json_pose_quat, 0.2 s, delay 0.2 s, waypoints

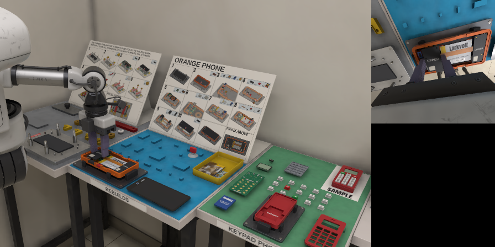R 608 131 48, 0 -1 -100, -1 -100 1, 39. Base. Camera -25 -634 550, 75 53 -39, 59 -81 3
{"arm": {"position": [0.608, 0.131, 0.048], "rotation": [0.007, 1.000, -0.004, 0.000], "gripper": 0.039}, "base": [0.000, 0.000, 0.000]}

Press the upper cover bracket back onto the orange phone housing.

{"arm": {"position": [0.608, 0.131, 0.051], "rotation": [0.007, 1.000, -0.006, 0.001], "gripper": 0.014}}
